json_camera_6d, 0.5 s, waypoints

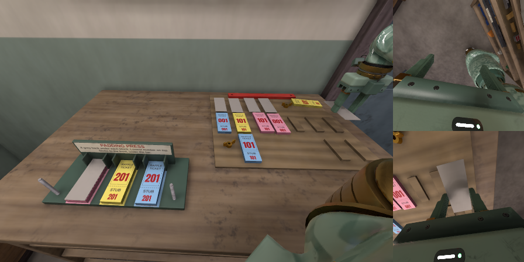R 524 -79 530, 1 75 66, 100 1 -3, 49. L -436 361 85, 0 75 66, 80 -40 45, 110. Base. Head -37 41. Camera 385, 0 -75 -66
{"right": {"position": [0.524, -0.079, 0.530], "rotation": [0.031, -0.659, 0.751, 0.999, 0.010, -0.032], "gripper": 0.049}, "left": {"position": [-0.436, 0.361, 0.085], "rotation": [-0.599, -0.528, 0.601, 0.800, -0.398, 0.448], "gripper": 0.110}, "base": [0.000, 0.000, 0.000], "head": [-0.643, 0.724]}

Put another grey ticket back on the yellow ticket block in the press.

{"right": {"position": [0.417, -0.097, 0.490], "rotation": [0.030, -0.661, 0.750, 0.999, 0.010, -0.031], "gripper": 0.044}, "left": {"position": [-0.436, 0.361, 0.085], "rotation": [-0.599, -0.528, 0.602, 0.800, -0.399, 0.447], "gripper": 0.110}, "base": [0.000, 0.000, 0.000], "head": [-0.643, 0.724]}
